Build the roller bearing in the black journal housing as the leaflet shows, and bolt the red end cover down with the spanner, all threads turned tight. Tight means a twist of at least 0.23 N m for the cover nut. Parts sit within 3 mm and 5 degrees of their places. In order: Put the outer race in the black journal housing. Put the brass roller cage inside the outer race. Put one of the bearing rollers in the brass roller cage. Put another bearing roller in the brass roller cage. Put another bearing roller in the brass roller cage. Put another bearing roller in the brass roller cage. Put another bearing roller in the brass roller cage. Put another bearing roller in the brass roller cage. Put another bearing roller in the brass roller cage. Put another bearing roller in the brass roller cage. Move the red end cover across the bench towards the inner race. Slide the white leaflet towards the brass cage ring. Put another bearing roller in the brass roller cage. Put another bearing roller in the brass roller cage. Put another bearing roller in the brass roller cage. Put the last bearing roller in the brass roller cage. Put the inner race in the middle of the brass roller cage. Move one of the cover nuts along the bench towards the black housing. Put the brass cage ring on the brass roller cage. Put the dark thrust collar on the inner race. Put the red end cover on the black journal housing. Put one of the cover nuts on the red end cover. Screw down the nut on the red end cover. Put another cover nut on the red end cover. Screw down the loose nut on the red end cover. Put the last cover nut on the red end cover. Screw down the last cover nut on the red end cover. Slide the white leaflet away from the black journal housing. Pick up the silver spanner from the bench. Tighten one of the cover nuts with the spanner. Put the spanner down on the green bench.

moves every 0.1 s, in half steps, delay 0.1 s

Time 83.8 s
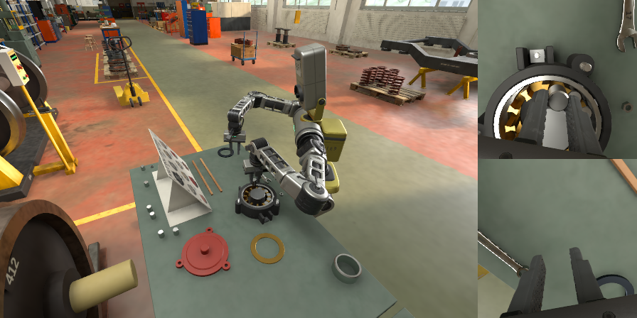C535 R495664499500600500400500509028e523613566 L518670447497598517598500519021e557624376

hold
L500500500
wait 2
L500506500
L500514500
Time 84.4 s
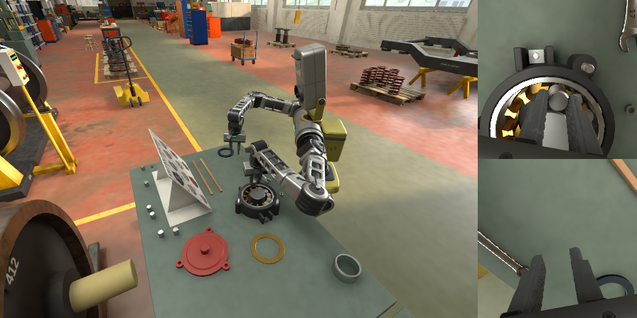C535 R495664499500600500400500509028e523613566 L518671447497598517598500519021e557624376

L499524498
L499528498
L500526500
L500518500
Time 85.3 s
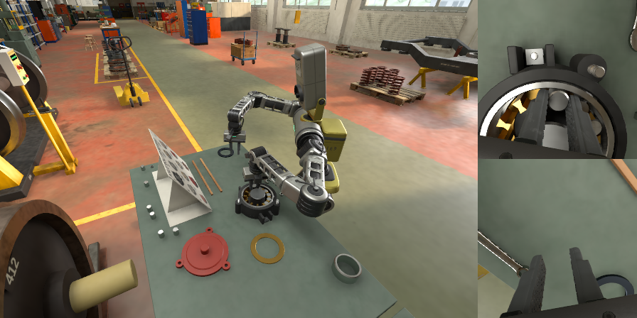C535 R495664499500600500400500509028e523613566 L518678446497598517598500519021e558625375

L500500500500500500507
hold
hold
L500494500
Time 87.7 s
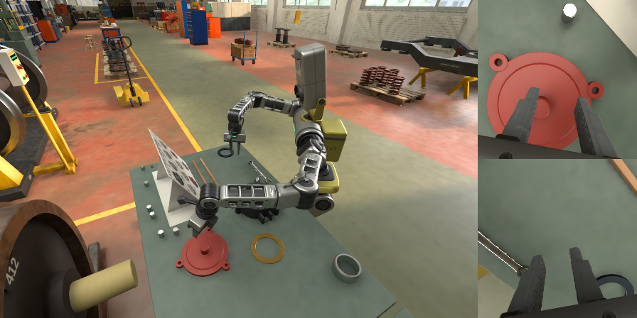C535 R495664499500600500400500509028e523613566 L461669377473595514547500588040e547619380

L431534533
L428530548
L426518553
L430508552500500500500
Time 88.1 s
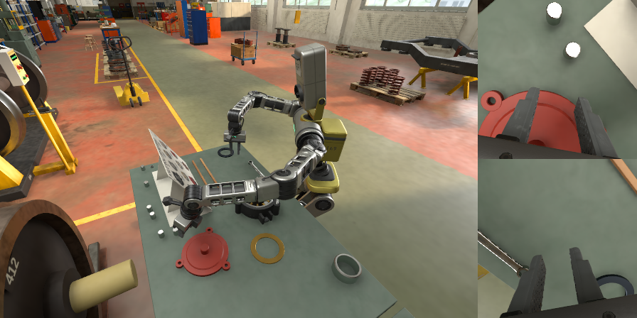C535 R495664499500600500400500509028e523613566 L445675386472595514545500589040e532618389

L441504546
L458500533
L479500515
L493500504
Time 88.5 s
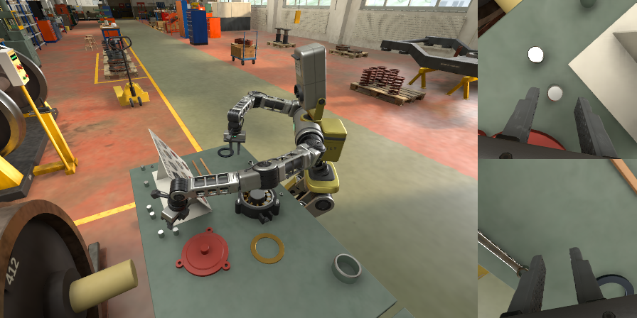C535 R495664499500600500400500509028e523613566 L436675393473595514545500589040e522619398

hold
hold
L498504501
L496510500
L494524501
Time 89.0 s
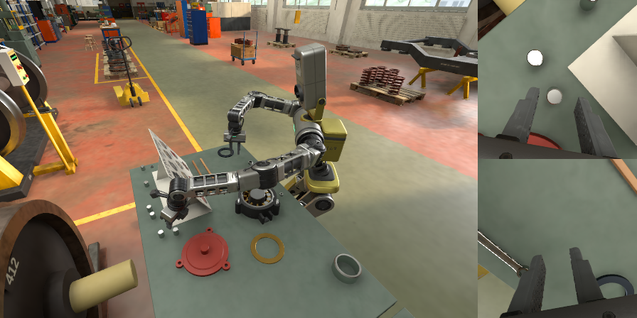C535 R495664499500600500400500509028e523613566 L435676393472595514545500589040e521620399

L494534501
L496540502
L500538500
L500528500
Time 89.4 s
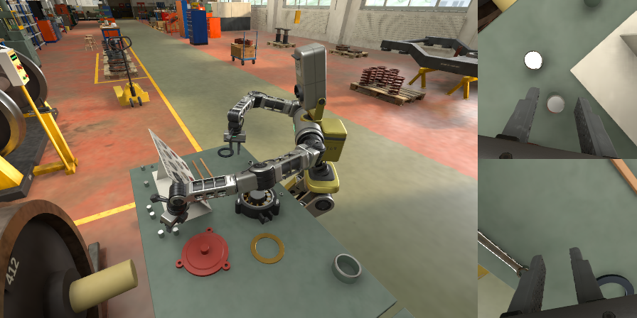C535 R495664499500600500400500509028e523613566 L434684394472595514545500589040e520624400

L499516498
L500506500
L500502500500500500478
hold
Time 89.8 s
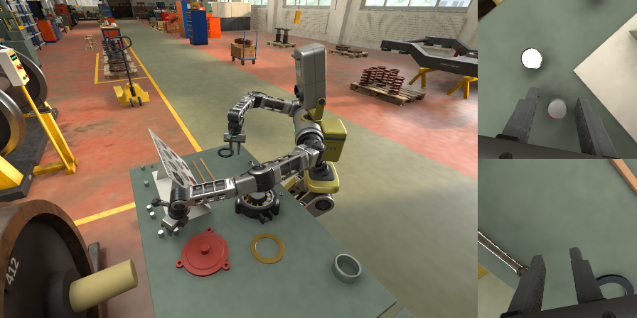C535 R495664499500600500400500509028e523613566 L434687394472595514545500589040e520625401

hold
hold
L501498502
L501488502
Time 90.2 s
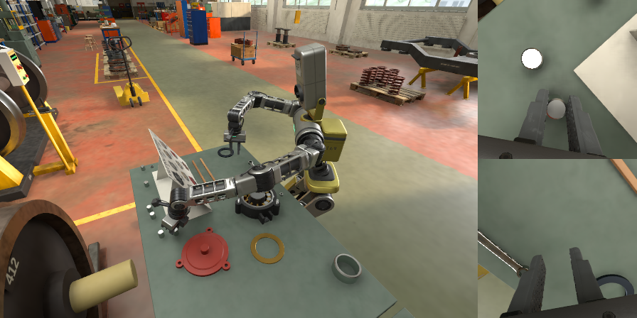C535 R495664499500600500400500509028e523613566 L434687394472595514545500589021e520625400

L502474499
L503456496
L503444489
L516458469
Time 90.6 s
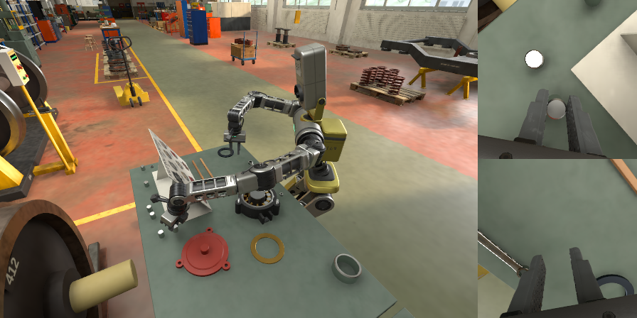C535 R495664499500600500400500509028e523613566 L435678393472595514545500589021e521621400

L526478451
L531482442
L531474442
L533458441
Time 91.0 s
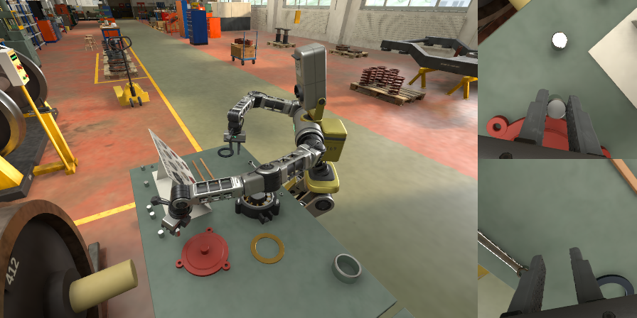C535 R495664499500600500400500509028e523613566 L441673381472595514545500589021e525619395

L536448443
L544452464500506500500e539474471
L554464492500512500500
L567482522500520500500
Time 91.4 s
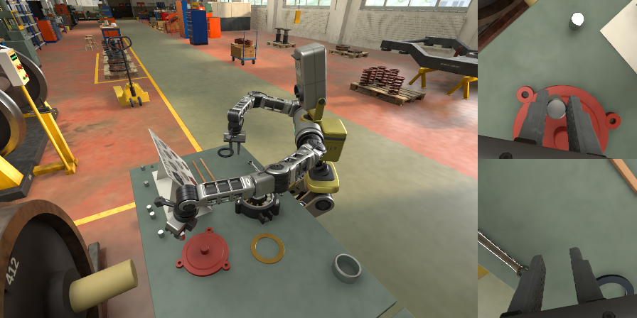C535 R495664499500600500400500509028e523613566 L451663373473595515549501587021e535615388

L576494542500524500500
L586500557500528500500
L596500570501532497500
L604500572501536497500
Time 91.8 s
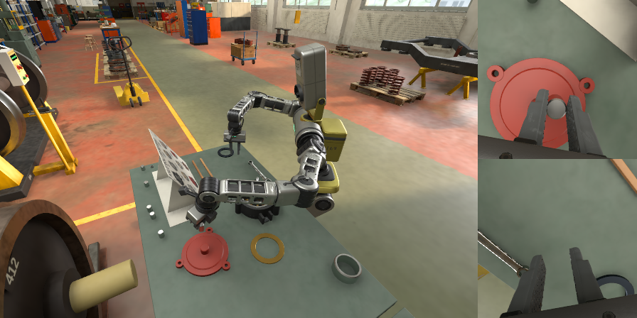C535 R495664499500600500400500509028e523613566 L470662385476595520566501575021e554621377

L607500573502538499500
L607500573502536499500
L607500573501536497500
L609500572501536497500e555552499
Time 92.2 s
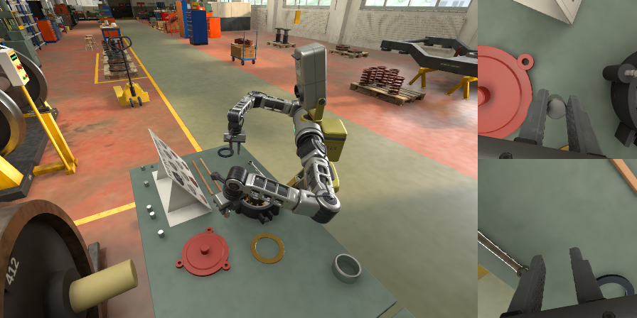C535 R495664499500600500400500509028e523613566 L493662401482595525584501554021e570633373

L609500572501538497500e547552503
L605500570501536497500e541544506
L599500566501534497500e543528505
L579506554501528497500e538514503
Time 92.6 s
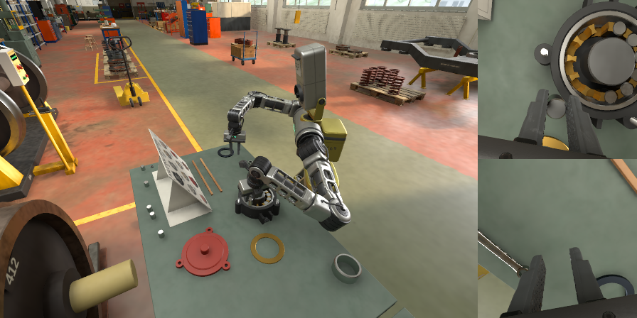C535 R495664499500600500400500509028e523613566 L516662416490595529595501530021e580643374

L554514535501518497500e530506502
L528526519501510497500e525500501
L511536508e525498501
L503532501
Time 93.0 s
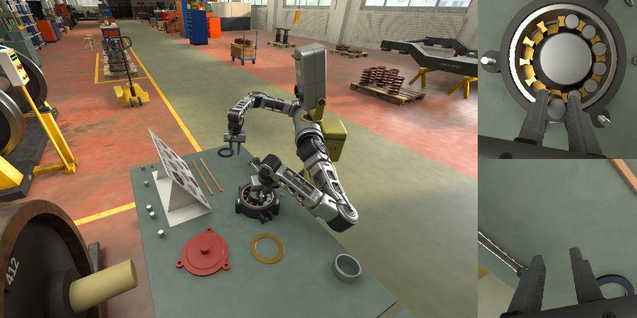C535 R495664499500600500400500509028e523613566 L524668422493595530598500521021e586644375

L499518498
L499506498
hold
L500500500
hold
